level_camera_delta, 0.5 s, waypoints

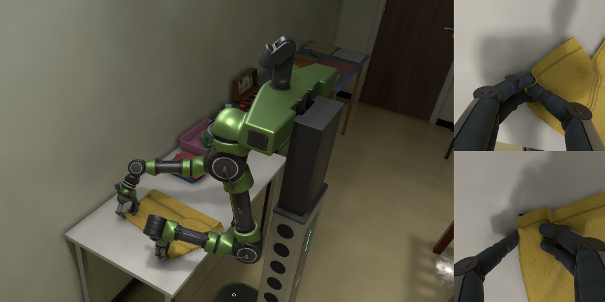R -346 1310 1408, 1 100 0, 64 -1 76, 26, tips 0 -23 145, 12 20 146, -12 21 147. L -156 1311 1178, 0 100 0, 31 0 95, 0, tips 0 6 145, 12 -3 147, -12 -4 147. Base. Camera 1328, 4 55 83, 100 -8 0

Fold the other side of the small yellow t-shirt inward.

R501503500499500500490t500504500i500496501m500494500 L500502500500500500500t500478487i500519490m500519490 B500500500
